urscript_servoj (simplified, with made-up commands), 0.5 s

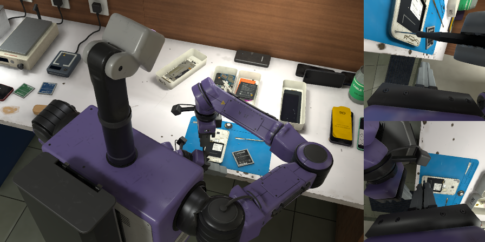R joints 84 23 93 110 48 113 -79, 396 0 95, 0 0 -100, 78 62 0, 7. L joints 8 27 120 129 -16 58 93, 370 -87 33, 57 -67 -47, 23 -42 88, 0. Torso joints 613. Base. Camera -346 -445 1165, 54 39 -75, 58 -81 0
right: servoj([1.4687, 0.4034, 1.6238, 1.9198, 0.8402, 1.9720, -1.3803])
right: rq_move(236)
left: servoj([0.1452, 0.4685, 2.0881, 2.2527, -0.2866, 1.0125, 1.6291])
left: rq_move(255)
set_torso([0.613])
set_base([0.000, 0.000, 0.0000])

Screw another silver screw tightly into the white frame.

right: servoj([1.3133, 0.3861, 1.7611, 1.9268, 0.6239, 2.1598, -0.2026])
right: rq_move(255)
left: servoj([0.1455, 0.4684, 2.0884, 2.2521, -0.2857, 1.0115, 1.6294])
set_base([0.000, 0.000, -0.0005])
